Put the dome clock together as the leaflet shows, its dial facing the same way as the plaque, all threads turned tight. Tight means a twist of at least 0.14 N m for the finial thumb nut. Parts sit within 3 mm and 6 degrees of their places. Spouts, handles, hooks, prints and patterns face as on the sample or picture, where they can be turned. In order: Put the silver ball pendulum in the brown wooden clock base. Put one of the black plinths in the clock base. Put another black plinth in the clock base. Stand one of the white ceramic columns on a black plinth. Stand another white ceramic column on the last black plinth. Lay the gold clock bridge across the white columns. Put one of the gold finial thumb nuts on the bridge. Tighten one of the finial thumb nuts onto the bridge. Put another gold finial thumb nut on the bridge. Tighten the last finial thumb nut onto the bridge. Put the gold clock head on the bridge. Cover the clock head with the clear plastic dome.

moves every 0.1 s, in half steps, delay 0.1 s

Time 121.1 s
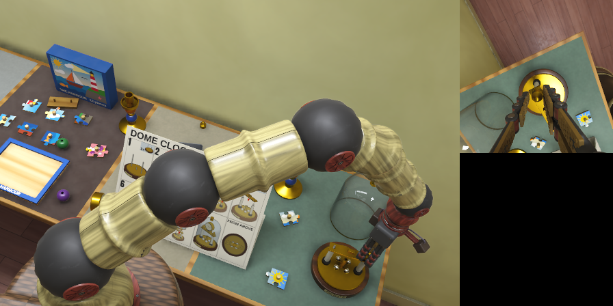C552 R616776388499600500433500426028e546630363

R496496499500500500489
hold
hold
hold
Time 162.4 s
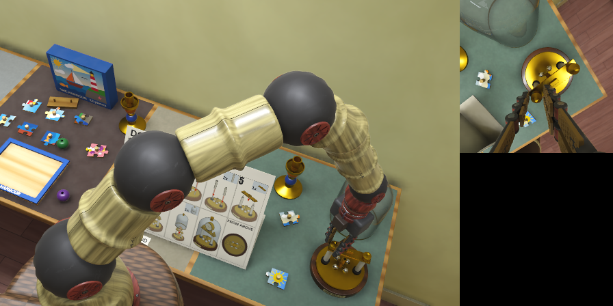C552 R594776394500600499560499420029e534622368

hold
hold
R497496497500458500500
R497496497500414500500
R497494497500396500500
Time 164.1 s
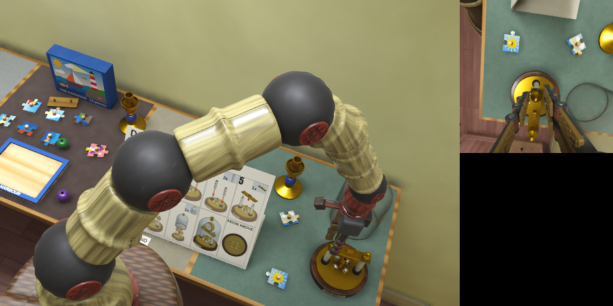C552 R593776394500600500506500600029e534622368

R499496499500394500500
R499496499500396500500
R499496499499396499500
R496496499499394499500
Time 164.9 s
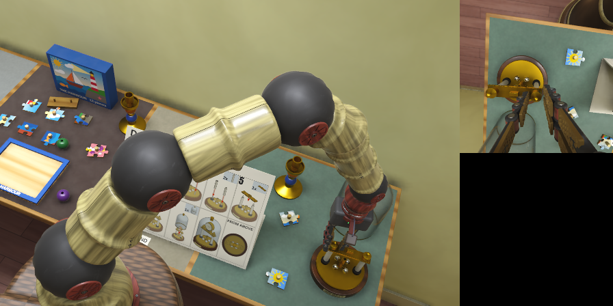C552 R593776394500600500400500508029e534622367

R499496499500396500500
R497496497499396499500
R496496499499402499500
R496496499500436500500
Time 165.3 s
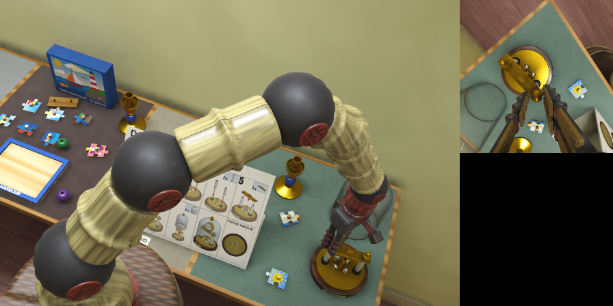C552 R594776394500600500423500437029e534622367

hold
hold
R499496499500500500489
hold
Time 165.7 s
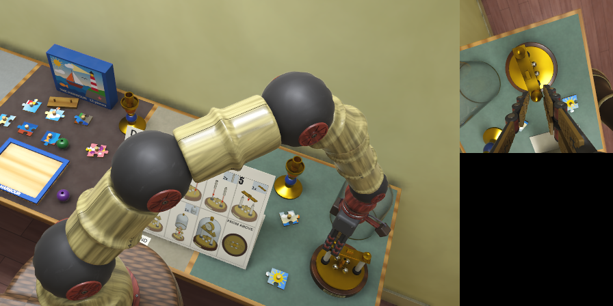C552 R593776394500600500444500417029e534622367

hold
hold
hold
hold
R497496497500508500500
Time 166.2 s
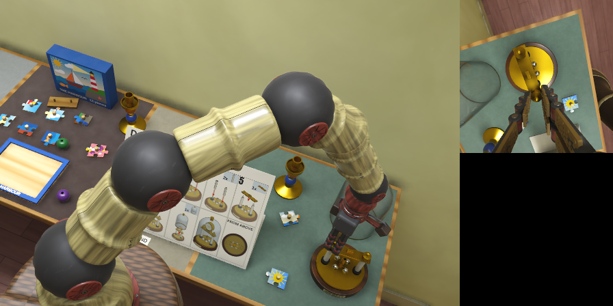C552 R593776394500600500444500417020e534622367

R497496497500544500500
R497496497500582500497
R497496497501602499500
R497496497501604499500
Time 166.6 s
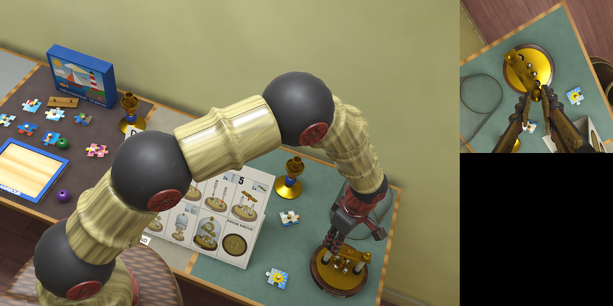C552 R593776394500600500421500438020e534622367

R497496497500606500500
R497496497500606500500
R497496497500606500500
R497496497500606500500
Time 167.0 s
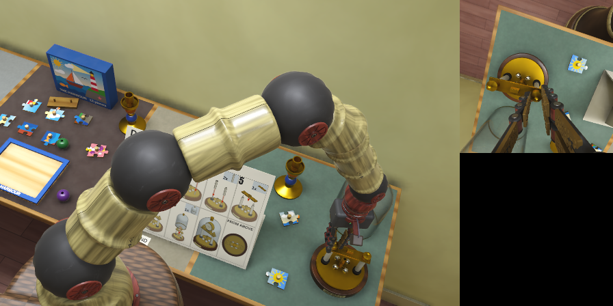C552 R593776394500600500401500511020e534622367

R497496497500604500500
R497496497501604499500
R497496497501606499500
R497496497500606500500
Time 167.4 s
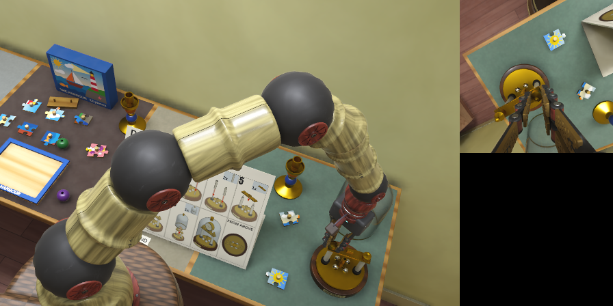C552 R593776394500600499436501577020e534622367

R497498497501606501500
R497498497501606499500
R497498497501606499500
R499498499500604500500
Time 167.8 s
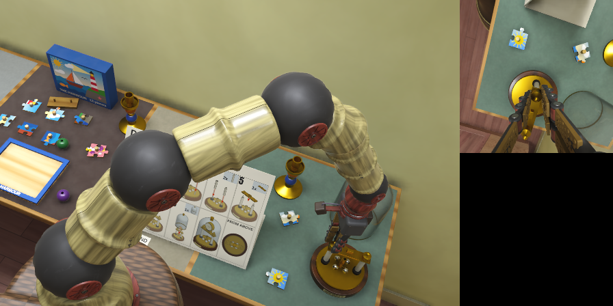C552 R593776394500600500509500600020e534622367

R499498499501604501500
R499498499501606499500
R499498499501606499500
R499498499500606500500
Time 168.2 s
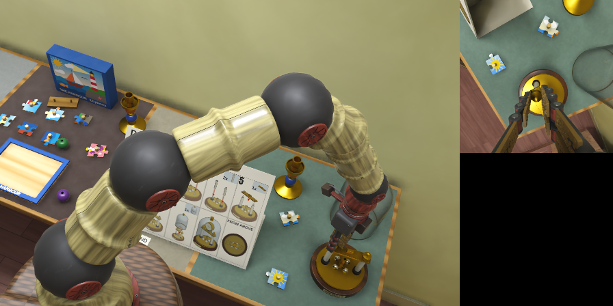C552 R593776394500600500576500565020e534623367

R499498499500606500500
R499498499501606499500
R499498499501606499500
R499498499500604500500
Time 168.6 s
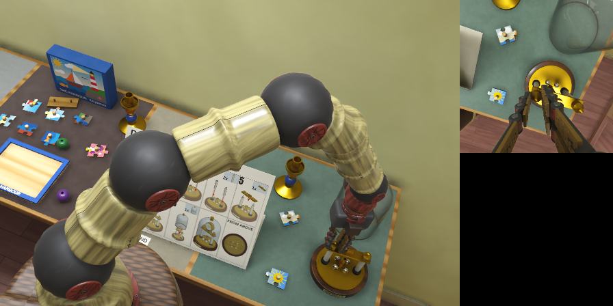C552 R593776394500600500600500493020e534623367

R499498499500604500500
R499498499501598499508
R499498499501564499500
hold
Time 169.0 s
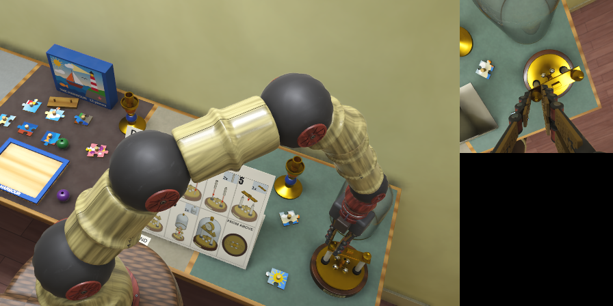C552 R593776394500600500568500427020e534623367

hold
hold
hold
R496494499500500500500
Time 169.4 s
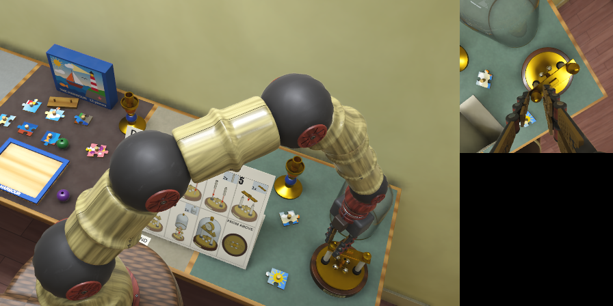C552 R594776394500600500560500420028e534623367

hold
hold
hold
R499496499500456500500
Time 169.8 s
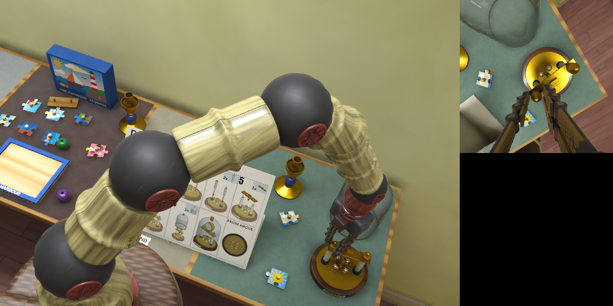C552 R593776394500600500560500420028e534623367

R499496499500414500500
R497496497500396500500
R497496497499396499500
R497496497499394499500
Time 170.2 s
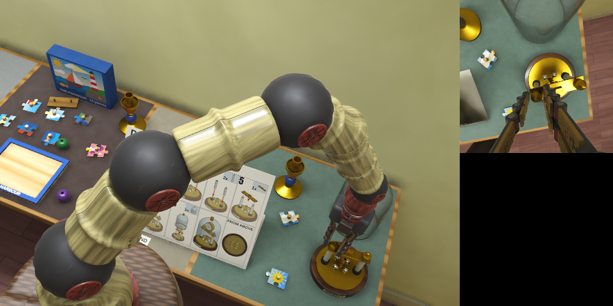C552 R594776394500600500591500458028e534623367

R497496500500394500500
R499496499500396500500
R499496499500396500500
R497498497500394500500
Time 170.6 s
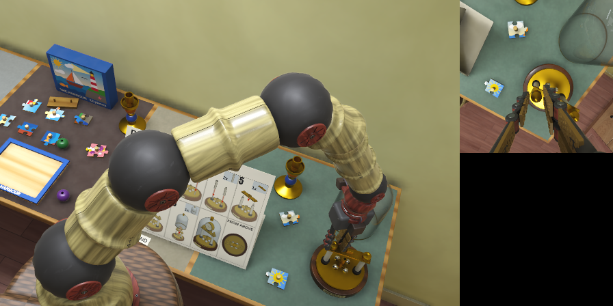C552 R594776394500600500594500533028e533623367

R497496497500394500500
R497496497500394500500
R499496499499394499500
R499496499499396499500
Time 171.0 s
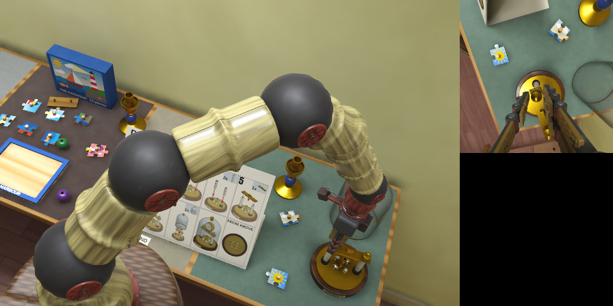C552 R593776394500600500544500590028e533623367

R497496500499396501500
R497496497499394501500
R497498497500394500500
R497496497500396500500
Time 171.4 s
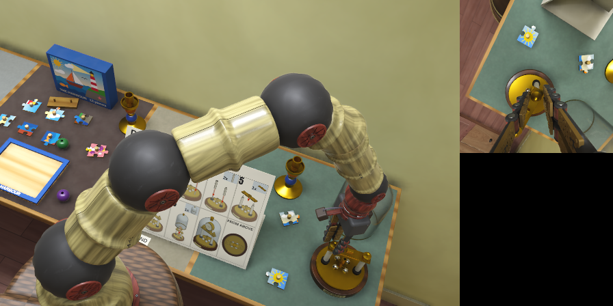C552 R594776394500600499468500595028e533623367

R496496499500396500500
R497496500500394500500
R499496499500394500500
R499496499499394499500
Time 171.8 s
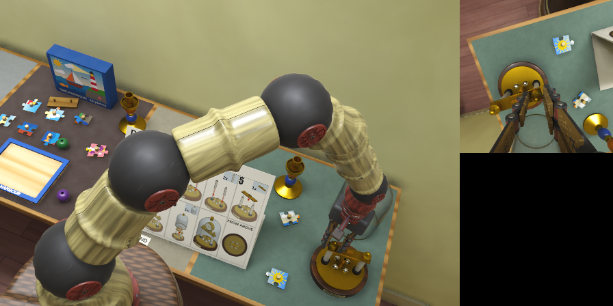C552 R593776394500600500411500546028e533623367

R497496497499396499500
R496496499500396500500
R499496499500394500500
R499496499500394500500
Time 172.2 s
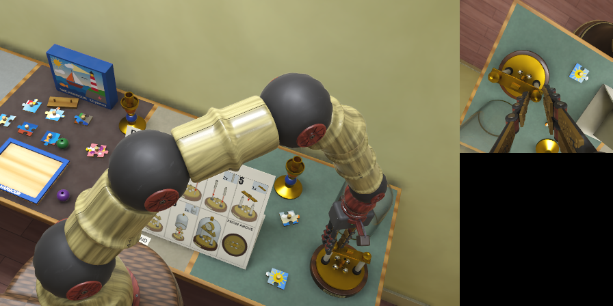C552 R593776394500600499404500471028e533623367

R499496499500402500500
R499496499500438500500
R497496497500476500500
hold
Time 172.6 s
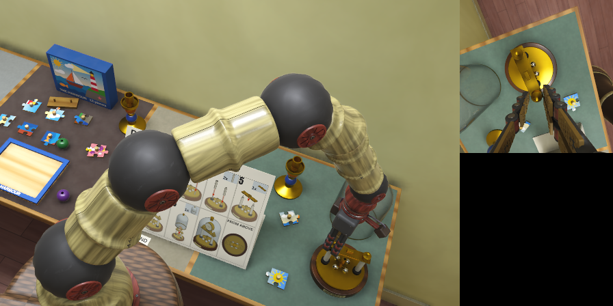C552 R594776394500600500442500419028e533623367

R496496499500500500489
hold
hold
hold
hold
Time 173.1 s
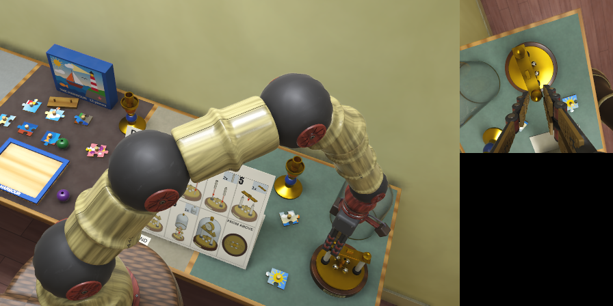C552 R593776394500600499443499418028e533623367

hold
hold
hold
R497496497500508500500
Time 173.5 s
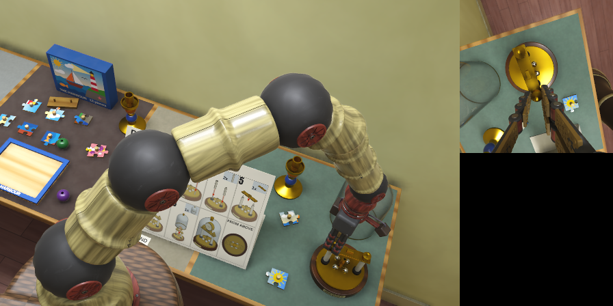C552 R593776394500600500443500418020e533623367

R497496497501544499500
R497496497501582499500
R497498497500602500500
R497498497500606500500
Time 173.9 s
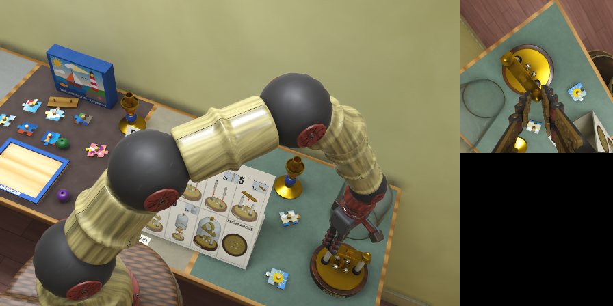C552 R593776394500600500415500447020e533623367

R497498497500604500500
R497498497500604500500
R497498497501606501500
R497498497503606500500
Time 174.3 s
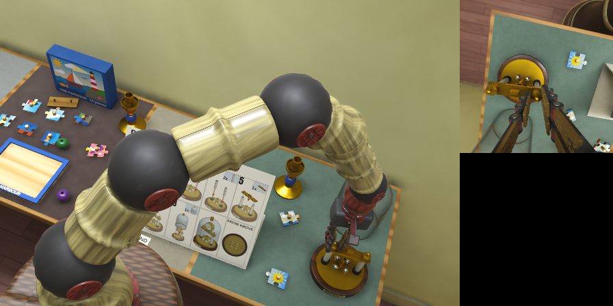C552 R594776394500600499402500521020e533623367

R496498499500606500500
R496498499500606500500
R496498499500606500500
R496498499501604499500
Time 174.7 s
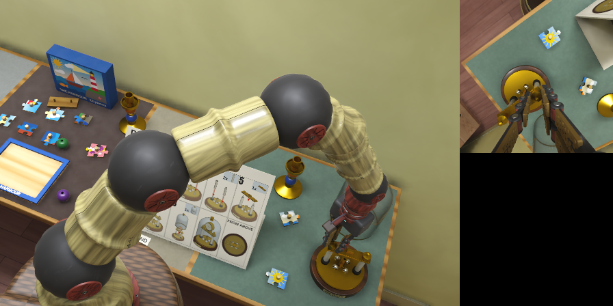C552 R594776394500600499445501584020e533623367

R497498500501604499500
R497498500501606501500
R497498500501606501500
R497498500501606499500
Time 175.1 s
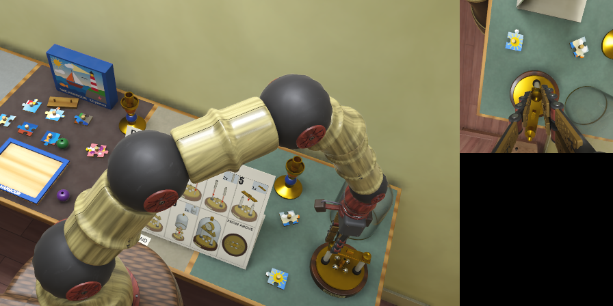C552 R593776394500600499519501598020e533623367

R497498500501606499500
R497498500501604499500
R497498500500604500500
R499498501501606499500
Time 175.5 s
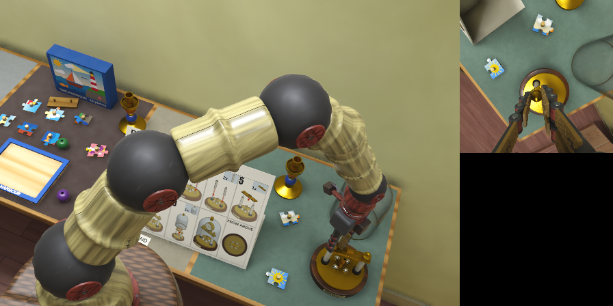C552 R593776394500600499582500557020e533623367

R500498500503606500500
R500498500503606500500
R499498499501606499500
R499498499501606499500
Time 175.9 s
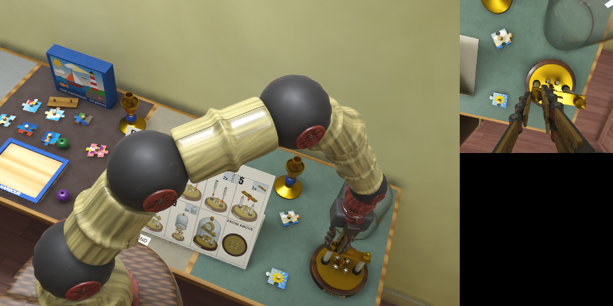C552 R593776394500600500599500483020e533623367

R499498499500604500500
R499498499500598500509
R499498499500562500500
R499498499501524499500
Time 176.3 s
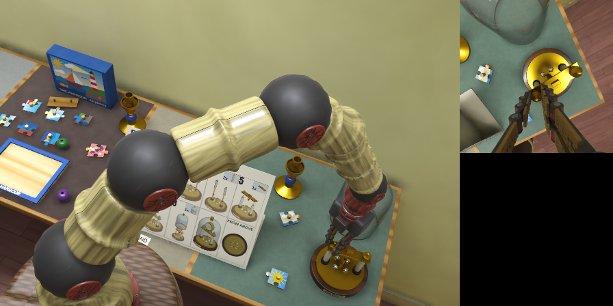C552 R593776394500600499563500422020e533623367

hold
hold
hold
hold
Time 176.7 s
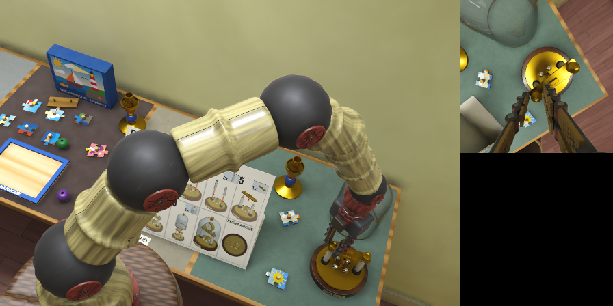C552 R593776394500600500559500420029e533623367

hold
R499496499500456500500
R499496499500414500500
R499496499500396500500
R497496497500394500500
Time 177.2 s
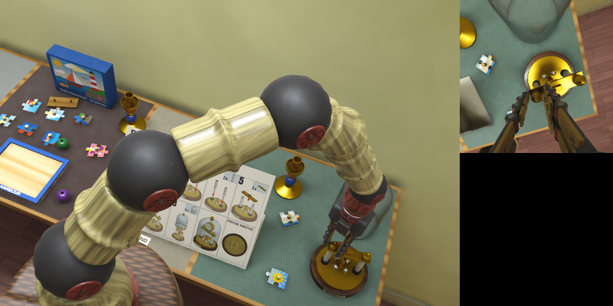C552 R593776394500600500586500449029e533624367

R497496497499394499500
R497494497499396499500
R497494500500396500500
R499496499499394501500
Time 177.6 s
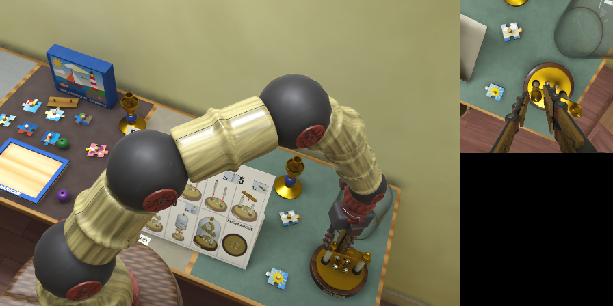C552 R593776394501600500597499524029e533623367

R499498499499394501500
R499496499500394500500
R497496497500394500500
R497496497500394500500
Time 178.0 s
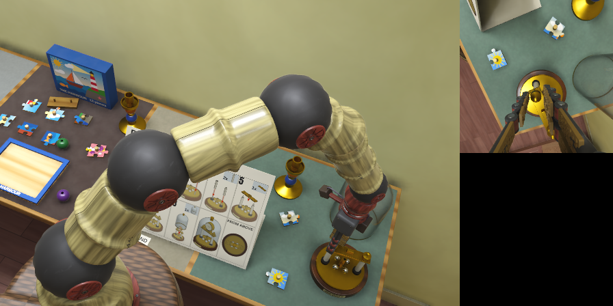C552 R594776394500600500553500585029e533624367

R496496499500396500500
R499496499500396500500
R499496499500394500500
R499496499500394500500
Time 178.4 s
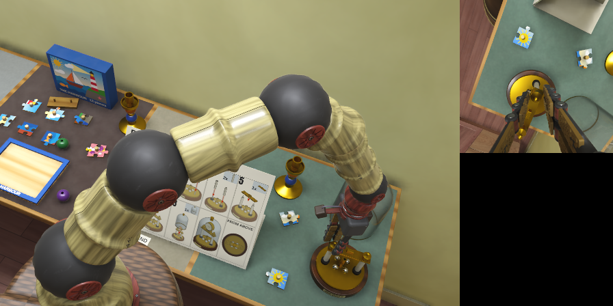C552 R593776394500600500478500598029e533623367

R497496497500394500500
R497496497499394499500
R499496499499396499500
R497496500500396500500
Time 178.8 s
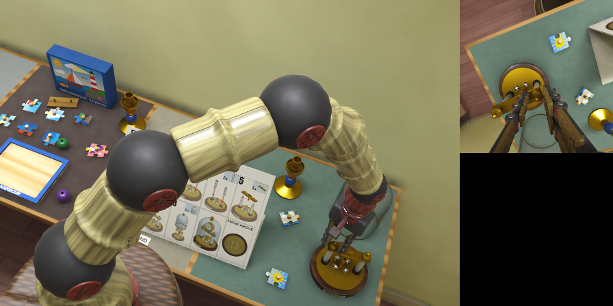C552 R593776394500600499416501554029e533623367

R496496499500394500500
R497496497500394500500
R499496499500394500500
R499496499500394500500
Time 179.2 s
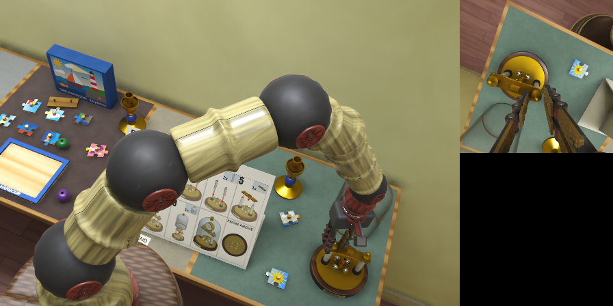C552 R593776394500600500402500480029e533623367

R499496499499396499500
R497496497499402499500
R496496499500438500500
R496496499500476500500
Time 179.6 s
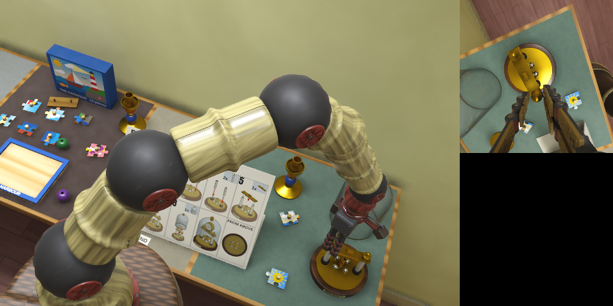C552 R593776394500600499440500420029e533623367

R499496499
R499496499500500500488
hold
hold
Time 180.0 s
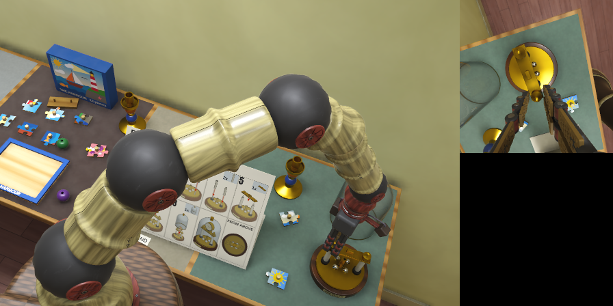C552 R593776394500600499443500418029e533623367

hold
hold
hold
R497496497500508500500
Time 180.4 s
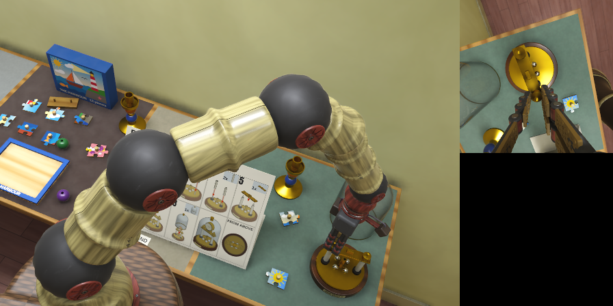C552 R593776394500600499443500418020e533623367

R497496497500544500500
R497496497500582500500
R497496497501600499500
R496496499501604499500
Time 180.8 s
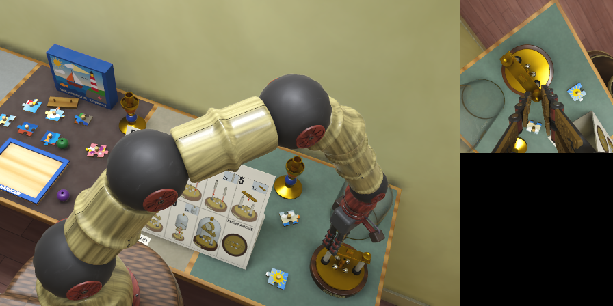C552 R594776394500600499415500447020e533623367

R496496499500606500500
R497496500501606501500
R497496500503606500500
R497496500501606499500
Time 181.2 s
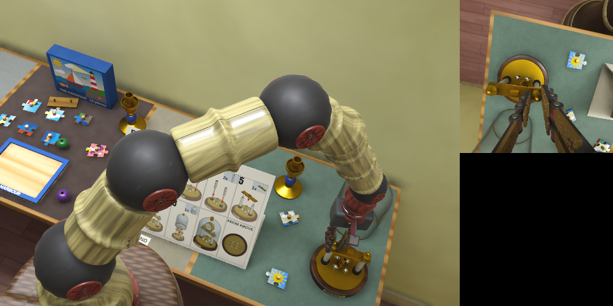C552 R594776394500600500402500521020e533623367

R497496500500606500500
R497496500501606501500
R497496500503604500500
R497496500501604499500
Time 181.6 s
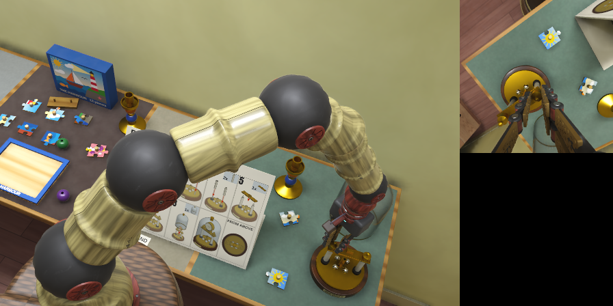C552 R593776394500600499445501584020e533623367

R497498500500606500500
R497498500501606501500
R497498500503606500500
R497498500501606499500
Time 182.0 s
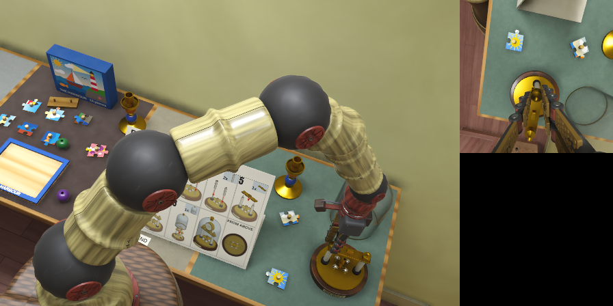C552 R593776394500600499519501598020e533624367

R499498499501606499500
R500498500501604499500
R500498500501604499500
R500498500501606499500
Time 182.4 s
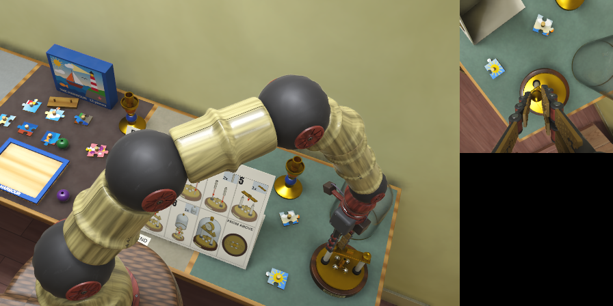C552 R593776394500600499582501557020e533624367

R500498500501606499500
R499498499501606499500
R499498499501606499500
R499498499501606499500
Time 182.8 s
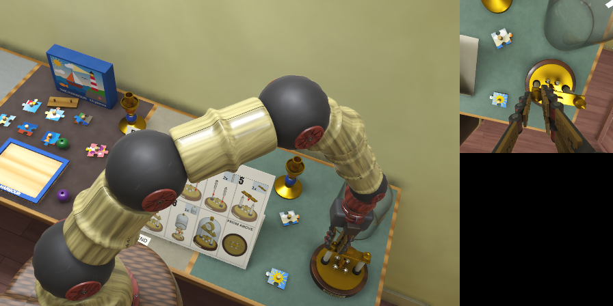C552 R593776394500600499599500483020e533624367

R499498499501606499500
R499498499501598499509
R499498499501562499500
hold
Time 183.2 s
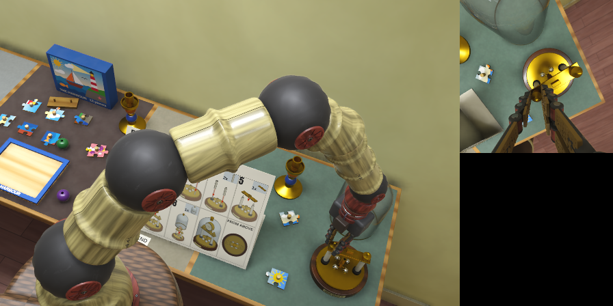C552 R593776394500600500563500422020e533624367

R499498499500504500500
hold
hold
R497494497
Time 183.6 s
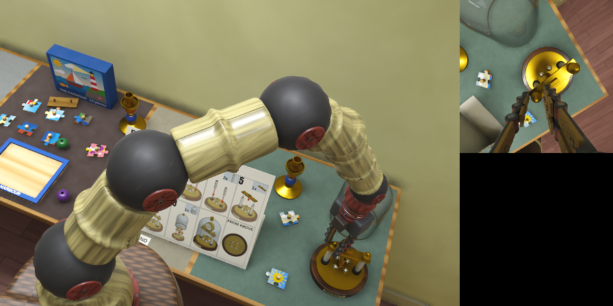C552 R593776394500600500559500419029e533624367

hold
hold
hold
R499496499500456500500
R499496499499414499500
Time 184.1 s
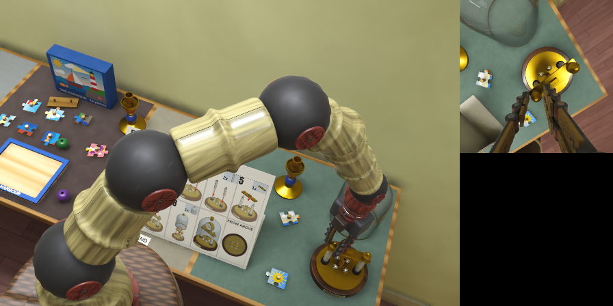C552 R593776394500600500559500420029e533624367

R499496499499396499500
R496496499500394500500
R496496499500394500500
R497496497500396500500
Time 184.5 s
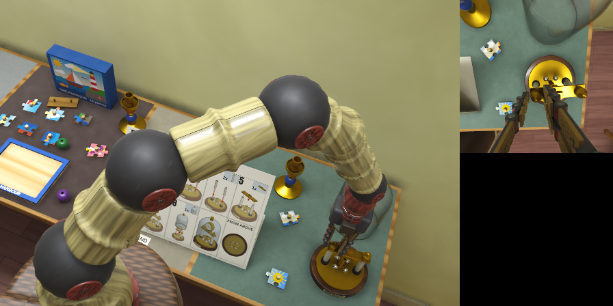C552 R593776394500600499597500476029e533624367

R499496499500396500500
R499496499500394500500
R499498499500394500500
R497498497499394501500
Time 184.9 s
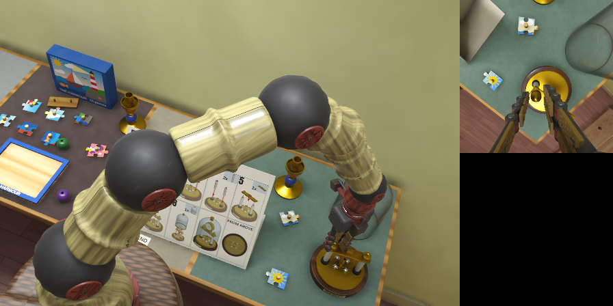C552 R593776394501600500586500551029e533624367

R497496497499396501500
R499496499500396500500
R499496499500394500500
R497496497500394500500
